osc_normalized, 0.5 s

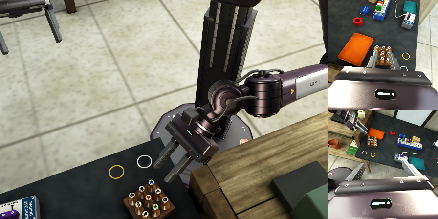R 491 -296 1129, 47 62 -63, 88 -43 23, 110. L 564 68 954, 68 -35 -65, -46 -89 -1, 32. Camera 879 222 1599, -57 -28 -78, -44 90 0

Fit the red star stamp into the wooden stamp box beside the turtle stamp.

[-0.001, 0.000, 0.000, 0.000, 0.000, 0.000, -1.00, -0.073, 0.038, 0.082, -0.005, 0.009, 0.002, -0.26]
